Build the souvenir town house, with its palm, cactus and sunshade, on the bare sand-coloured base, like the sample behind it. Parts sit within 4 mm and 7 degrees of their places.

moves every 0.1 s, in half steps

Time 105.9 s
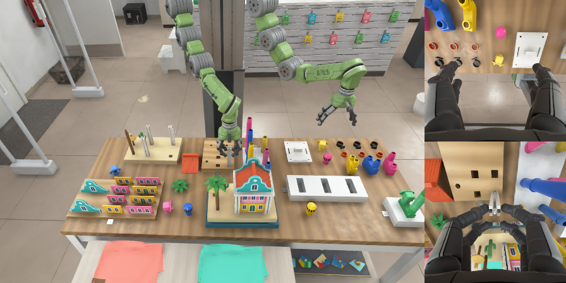C543 R510711459500600500600500496018t519484646i518517646m482516647r482483646e480641530 L632695488500600500400500506126t518574647i518426647m482426647r482574647e587658546

Rt500503500
Ri500496499m500496499r500504499
Rt500508497i500487495m500487495r500512495
Rt500514493i500479490m500479490r500520490
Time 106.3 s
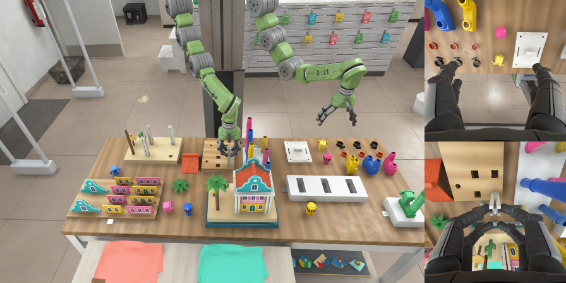C543 R510711459500600500600500496014t519485646i518515646m482511645r482488645e480641531 L632695488500600500400500506126t518574647i518426647m482426647r482574647e587658546

R497492504t500516493i500478490m500480490r500519491
R497482504t500517493i500478490m500485492r500516493
R497468504r500515493
R497456504i500477490
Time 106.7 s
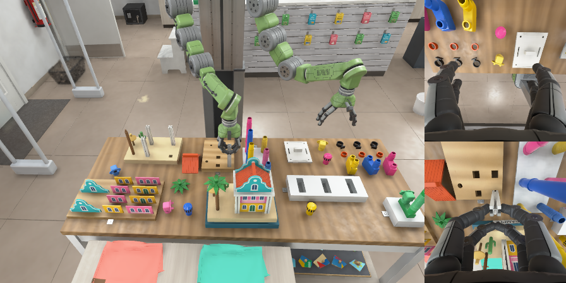C543 R510706459500600500600500496012t519487646i518515646m482505643r482494643e480641531 L632695488500600500400500506126t518574647i518426647m482426647r482574647e587658546

R476452511
R437460530
R407470546
R391478555500502500500e444534551 Le501500497
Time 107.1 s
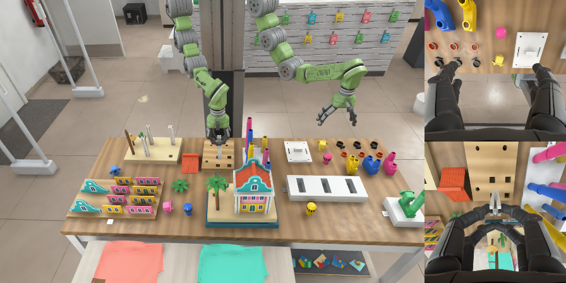C543 R498699464500600499600500496012t519487646i518515646m482505643r482494643e473647537 L632695488500600500400500506126t518574647i518426647m482426647r482574647e587658546

R387482555
R390482553
R391486546
R388492536
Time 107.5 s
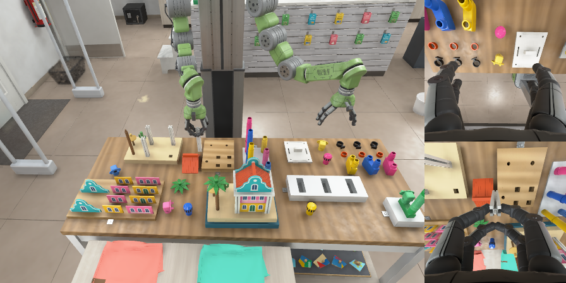C543 R474695475501600498600499495012t519487646i518514646m482505643r482494643e462652549 L632695488500600500400500506126t518574647i518426647m482426647r482574647e587658546

R383504523
R381518508501500502500
R383528498
R391534496
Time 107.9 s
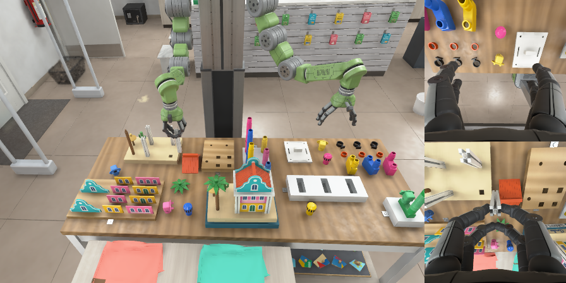C543 R449698477501600499600499495012t519487646i518514646m482505643r482494643e452654553 L632695488500600500400500506126t518574647i518426647m482426647r482574647e587658545

R415530499
R450522500
R480514502
R495504503
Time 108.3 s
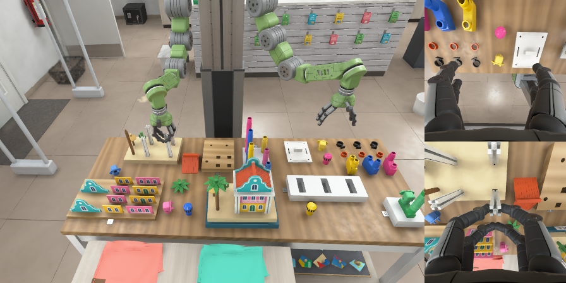C543 R437704476500600499600500495012t519487646i518514646m482505643r482494643e448656552 L632695488500600500400500506126t518574647i518426647m482426647r482574647e587658546

hold
hold
hold
R497500504
R497504504501500502500
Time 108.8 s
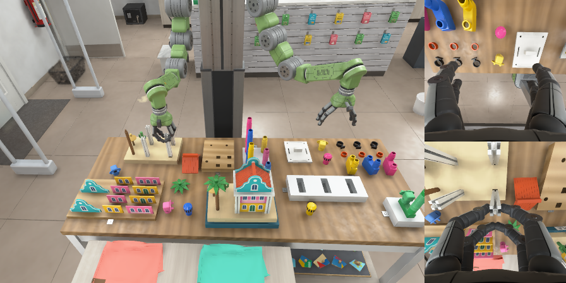C543 R437704476500600499600500495012t519487646i518514646m482505643r482494643e448656552 L632695488500600500400500506126t518574647i518426647m482426647r482574647e587658546

R499508503
R501512502
R499516503
R497518504
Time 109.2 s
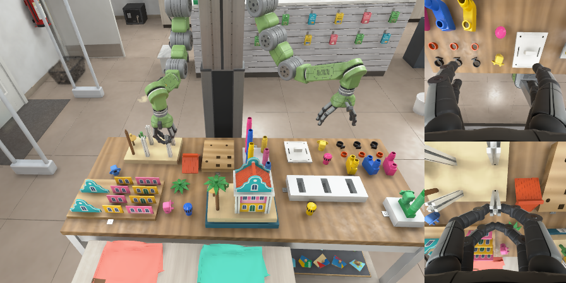C543 R437707476499600499600501495012t519487646i518514646m482505643r482494643e448657552 L632695488500600500400500506126t518574647i518426647m482426647r482574647e587658546

R497520504
R498518501
R499510503
R499502503
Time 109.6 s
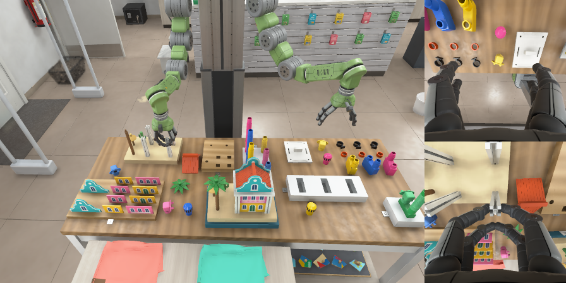C543 R437710476499600499600501495012t519487646i518514646m482505643r482494643e448658553 L632695488500600500400500506126t518574647i518426647m482426647r482574647e587658546

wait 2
Rt500508497i500488496m500492497r500508497
R496498502t500499500i500499500m500499500r500501500
Ri500501500m500501500r500499500
R499498503t500499500i500502500m500501500r500498500
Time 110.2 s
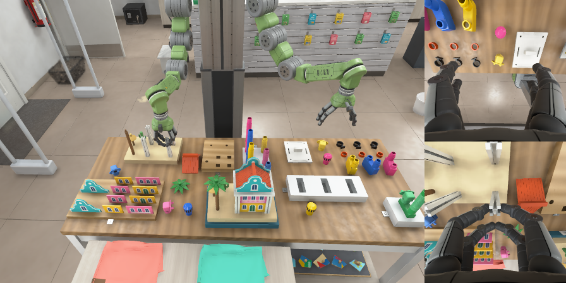C543 R437710476499600499600501495015t519485646i518516646m482506644r482493644e448658553 L632695488500600500400500506126t518574647i518426647m482426647r482574647e587658546

R499496503t500499499m500502499r500498499
Rt500498500i500502500m500502500r500498500
Rt500493500i500506500m500510501r500491501
Rt500494500m500512502r500489502
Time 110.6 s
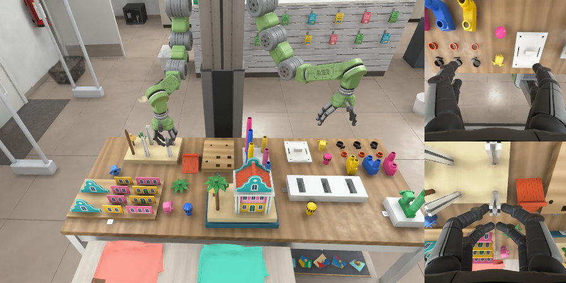C543 R437710476499600499600501495018t519483646i518518646m482508643r482491643e448658553 L632695488500600500400500506126t518574647i518426647m482426647r482574647e587658546

Rt500496500i500503500m500511502r500490502
Ri500501500m500507502r500493502
Ri500499500m500502502r500498502
R499488503t500504500i500495500m500498501r500502501
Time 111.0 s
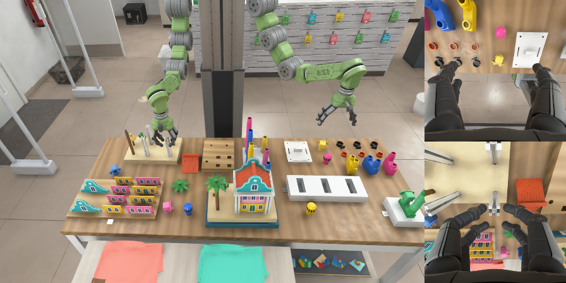C543 R437710476499600499600501495028t519478646i518522646m482520646r482480646e448658553 L632695488500600500400500506126t518574647i518426647m482426647r482574647e587658546

R499472503m500496500
R497456504t500504500i500495500m500496500r500504500
R497442504t499500500i500498499m500498499
R494444501498484501500t500505498i500491497m500491497r500509497
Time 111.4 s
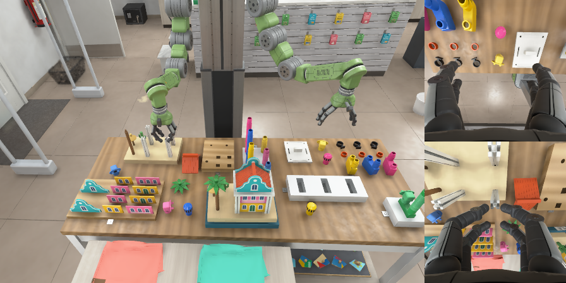C543 R437701477499600499600501495019t519482646i518517646m482517646r482483647e448655552 L632695488500600500400500506126t518574647i518426647m482426647r482574647e587658546

R490456499496466502500t500500501i500499500m500499500r500501500
R491476500498470501500t500506499i500492498m500492498r500508497
R496492502500484500500t500498502i500503502m500504502r500497502
R498500501t500500501r500497501
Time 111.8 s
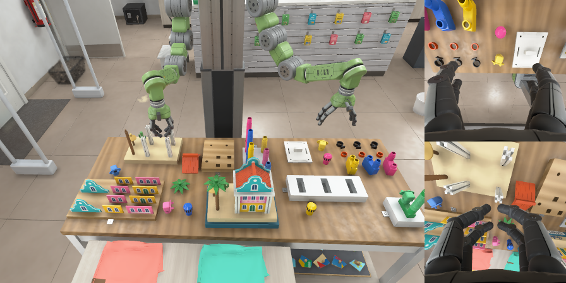C543 R436695476498600497599502514010t518486646i518511645m482511645r482489645e448652552 L632695488500600500400500506126t518574647i518426647m482426647r482574647e587658546

R498500501500498500500t500498501
hold
hold
B500499501
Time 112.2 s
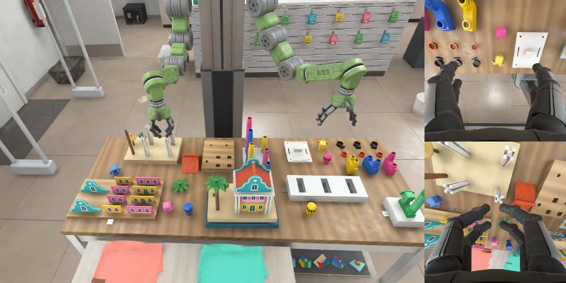C543 R436695476498600497599502515016t518484647i518515647m482516647r482484646e448652552 L632695488500600500400500506126t518574647i518426647m482426647r482574647e587658546

B501494505
B502485512
B503475519
R490502503500500500500 B504466524
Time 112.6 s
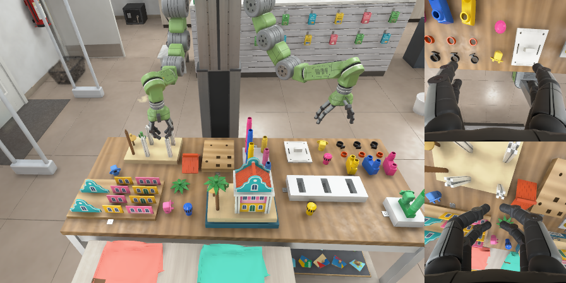C543 R435695473498600497598503519016t518484647i518515647m482516647r482484646e444652550 L630696493500600500400500502126t518574647i518426647m482426647r482574647e583658548

R490502503 B506458530
B507452535
B508447539
B509442543
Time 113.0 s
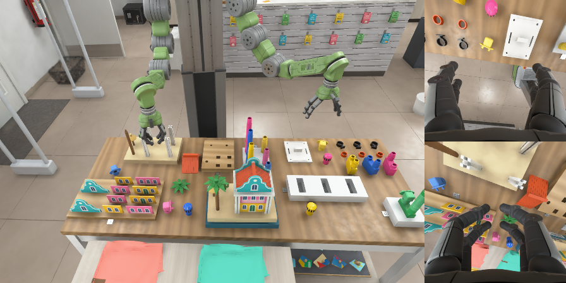C543 R427695463498600497595502530016t518484647i518515647m482516647r482484646e430652541 L619695505500600500400500491126t518574647i518426647m482426647r482574647e568658554

B510439546
B510436548
B510435548
B511436548
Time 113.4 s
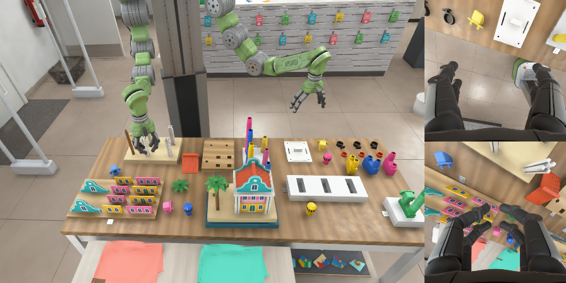C543 R423695452499600497591503542016t518484647i518515647m482516647r482484646e413652528 L608695518500600500402500478126t518574647i518426647m482426647r482574647e548658561

B510437546
B509440544
B509444541
B508450538
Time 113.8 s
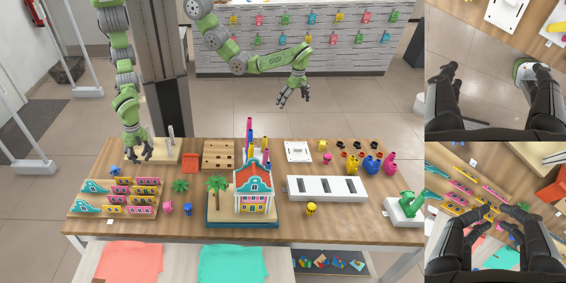C543 R418695437500600497583502555016t518484647i518515647m482516647r482484646e399652512 L590695530500600500407500464126t518574647i518426647m482426647r482574647e528658563

B506457533
B505464527
B504471521
B503480515
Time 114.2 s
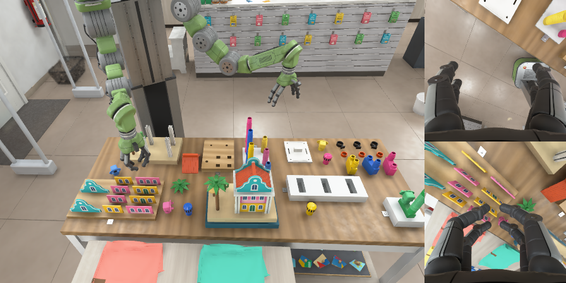C543 R417695430500600497579502561016t518484647i518515647m482516647r482484646e391652502 L582695535500600500410500457126t518574647i518426647m482426647r482574647e516658564

B501489508
hold
hold
hold
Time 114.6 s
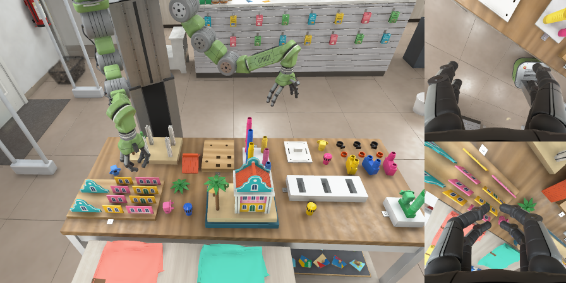C543 R417695428500600497578502562016t518484647i518515647m482516647r482484646e389652500 L581695536500600500410500456126t518574647i518426647m482426647r482574647e513658564

hold
hold
hold
hold
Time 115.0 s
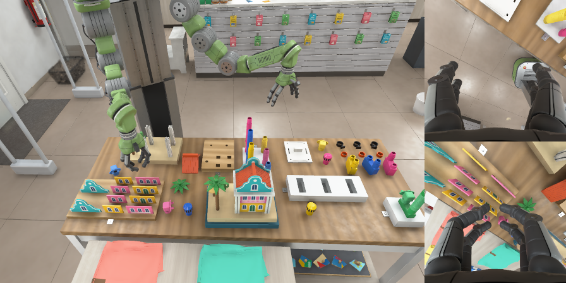C543 R417695429500600497578502562016t518484647i518515647m482516647r482484646e390652500 L581695537500600500410500456126t518574647i518426647m482426647r482574647e513658564

hold
hold
hold
R498534501496472502500
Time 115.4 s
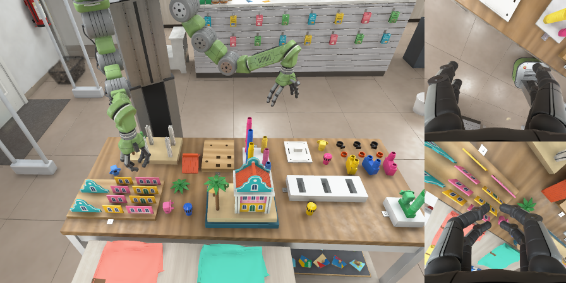C543 R417696428500600496576503564016t518484647i518515647m482516647r482484646e389652500 L581695537500600500410500456126t518574647i518426647m482426647r482574647e513658564

R496570497495442503500
R495588496493426504500
R495588496491422505500
R496580497491426505500
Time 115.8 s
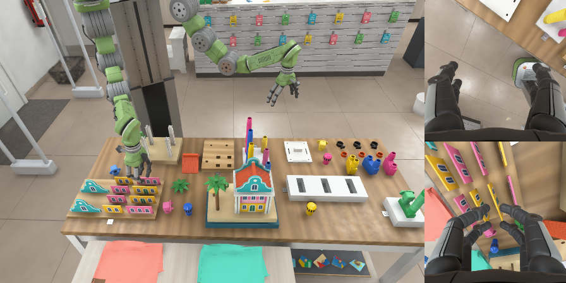C543 R417715427499600491531509595016t518484647i518515647m482516647r482484646e388659504 L581695537500600500410500456126t518574647i518426647m482426647r482574647e513658564

R499564498491436505500
R500542500493458504500
R499524503496482502500
R496510502498494501500
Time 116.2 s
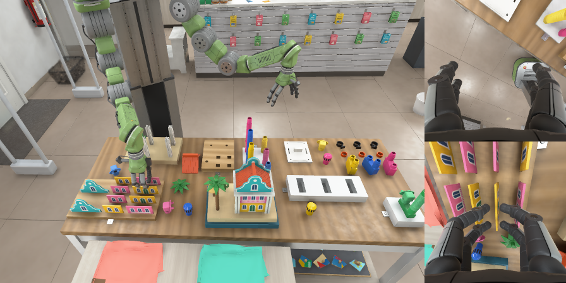C543 R417723427499599488506512599016t518484647i518515647m482516647r482484646e388662506 L581695537500600500410500456126t518574647i518426647m482426647r482574647e513658564

hold
hold
hold
R498514501
R496528500501500497500
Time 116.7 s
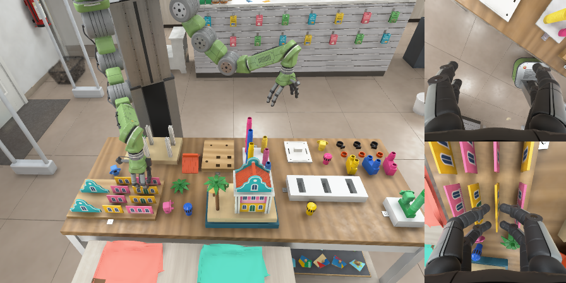C543 R417724427499599487505513599016t518484647i518515647m482516647r482484646e388662506 L581695537500600500410500456126t518574647i518426647m482426647r482574647e513658564

R496532500
R498530501
R498518501
hold
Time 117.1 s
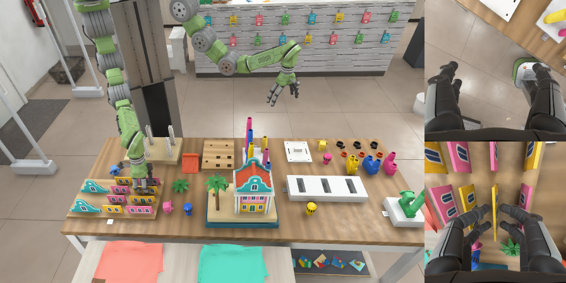C543 R417731427500599488505512599016t518484647i518515647m482516647r482484646e388663506 L581695537500600500410500456126t518574647i518426647m482426647r482574647e513658564

hold
R496500502t500503500i500497500m500497500r500502500
R498502501t500506500i500495500m500495500r500505500
R498502501i500495500m500495500
Rt500506500i500495500m500494500r500505500
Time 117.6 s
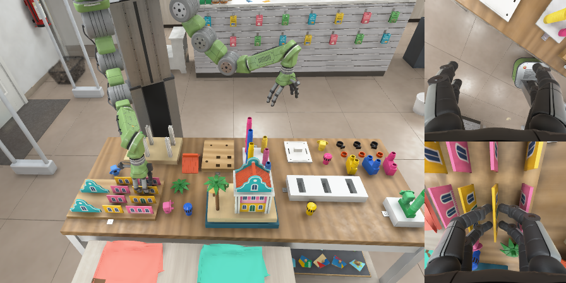C543 R417731427500599488505512599009t518488647i518513647m482513647r482487646e388663506 L581695537500600500410500456126t518574647i518426647m482426647r482574647e513658564

R496500502t500506500i500494500m500494500r500505500
Rt500506500m500494500r500505500
Rt500500499i500499499m500497499r500505500
Rt500505498i500494497m500494497r500504498
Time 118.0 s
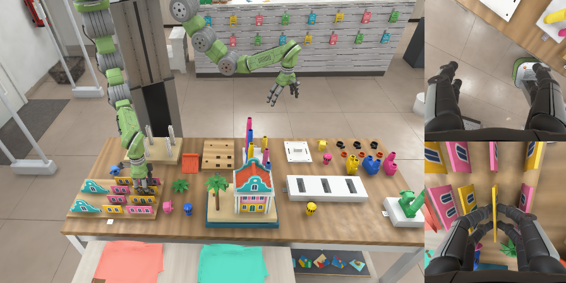C543 R417731427500599488505512599001t518492648i518509648m482509648r482491647e388664506 L581695537500600500410500456126t518574647i518426647m482426647r482574647e513658564

Rt500511494i500484492m500485492r500513493
Rt500517492i500476488m500477488r500521488
R497494499t500518490i500474486m500475486r500523487
R497484499t500518491i500475487
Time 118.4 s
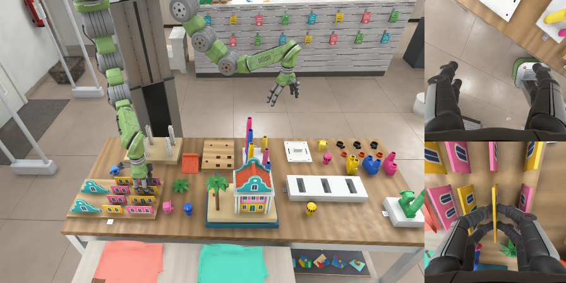C543 R417731427500599488505512599000t518493647i518507646m482507646r482493646e388663506 L581695537500600500410500456126t518574647i518426647m482426647r482574647e513658564

R498472501i500476487m500476487
R498462501
R499448519
R502432549
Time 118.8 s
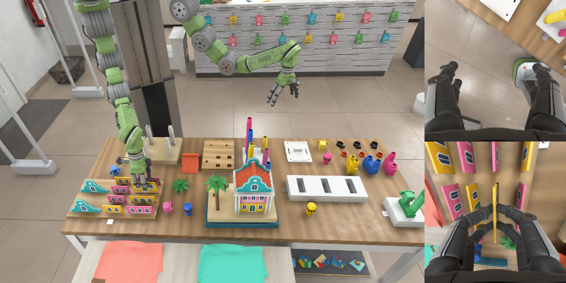C543 R417723428500599488505512599000t518493647i518507646m482507646r482493646e387663508 L581695537500600500410500456126t518574647i518426647m482426647r482574647e513658564

R505422575
R507420587
R509424591
R509428591503500501500
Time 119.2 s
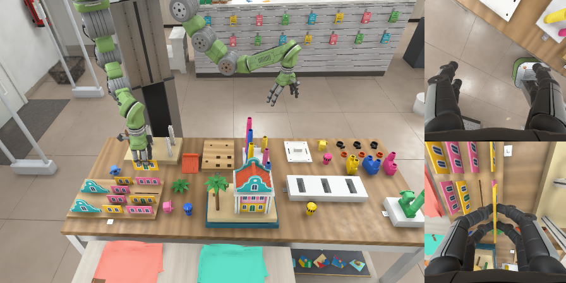C543 R419706446500599487505513599000t518493647i518507646m482507646r482493646e384662521 L581695537500600500410500456126t518574647i518426647m482426647r482574647e513658564

R509434591505500502500
R509440595507500501500
R510448602
R509462607507500501500e469468556 Le500502500
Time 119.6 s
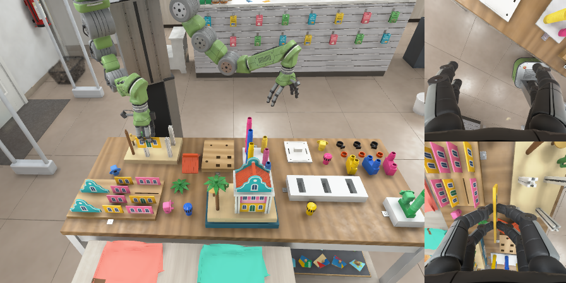C543 R421693464500599489505511599000t518493647i518507646m482507646r482493646e379657533 L581695537500600500410500456126t518574647i518426647m482426647r482574647e514658564

R510478613509500500500e462470555
R509492616e455484552
R507504613506502499500e453498544
R504514607e452504533
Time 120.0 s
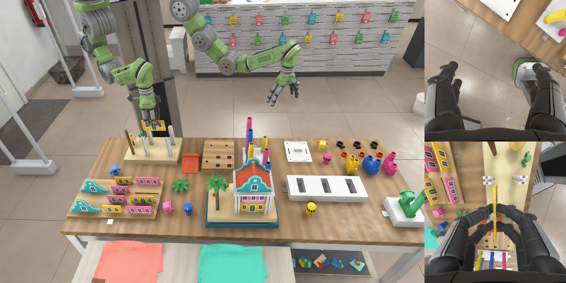C543 R424689491501600492506508599000t518493647i518507646m482507646r482493646e369654545 L581695537500600500410500456126t518574647i518426647m482426647r482574647e514658564

R503516585504500500500
R500516550
R499512523
hold
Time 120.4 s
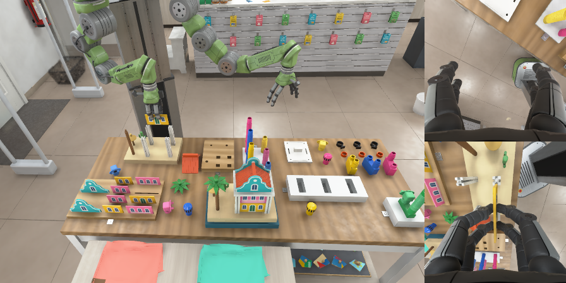C543 R424693504501600493506506600000t518493647i518507646m482507646r482493646e363656548 L581695537500600500410500456126t518574647i518426647m482426647r482574647e514658564

R499502503503500501500
hold
hold
R494500501497498499500
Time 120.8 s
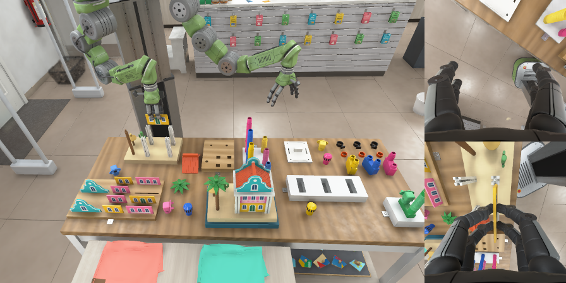C543 R425693504500600495506505600000t518493647i518507646m482507646r482493646e364655548 L581695537500600500410500456126t518574647i518426647m482426647r482574647e514658564

R494504501496498500500
R496510500
R497516499
R498518501
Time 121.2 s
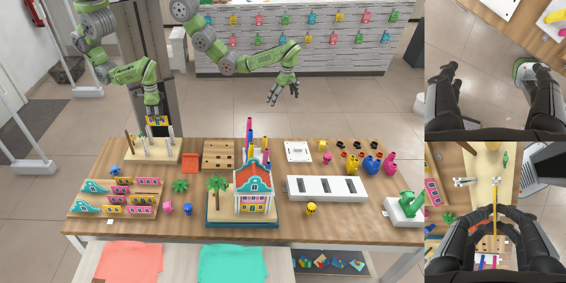C543 R424695504500600493505507600000t518493647i518507646m482507646r482493646e363657548 L581695537500600500410500456126t518574647i518426647m482426647r482574647e514658564

R498518501
hold
R496502502
hold
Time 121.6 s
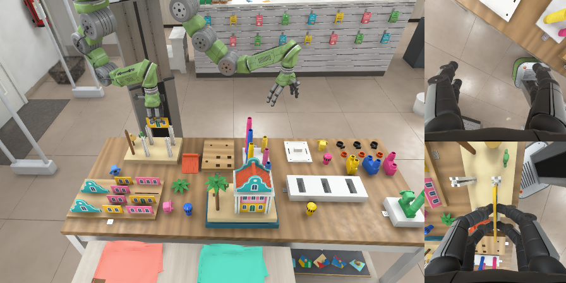C543 R424698504500600493505507600000t518493647i518507646m482507646r482493646e362658548 L581695537500600500410500456126t518574647i518426647m482426647r482574647e514658564

hold
R498530501
R498564501
R497580499
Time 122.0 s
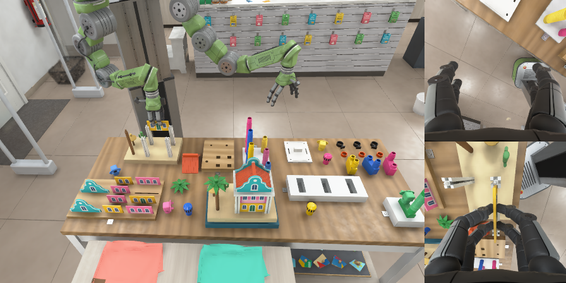C543 R424705504500600493505507600000t518493647i518507646m482507646r482493646e362662549 L581695537500600500410500456126t518574647i518426647m482426647r482574647e514658564

R497584499
R498576501
R496564502
R496548502
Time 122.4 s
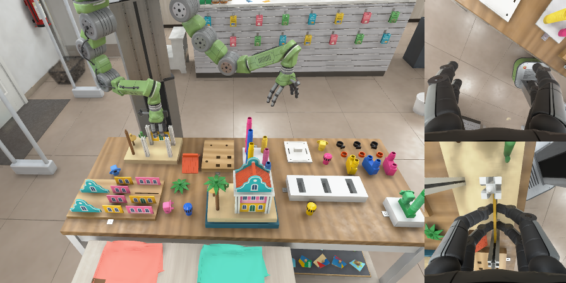C543 R424722504499600493505507600000t518493647i518507646m482507646r482493646e360668550 L581695537500600500410500456126t518574647i518426647m482426647r482574647e514658564

R498532501
R498514501
hold
R496500502
